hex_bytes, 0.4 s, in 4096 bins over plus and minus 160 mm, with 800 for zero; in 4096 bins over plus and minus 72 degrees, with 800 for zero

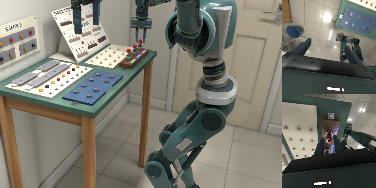R 24 519 1677, -1 100 0, 100 1 -1, 28. L -155 261 969, 0 100 0, 32 0 95, 110. Base. Camera 1466, 2 45 89, 100 -5 0

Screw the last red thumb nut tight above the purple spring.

7FB7FF7F87F98082BFBEC800800800800800800000800800800
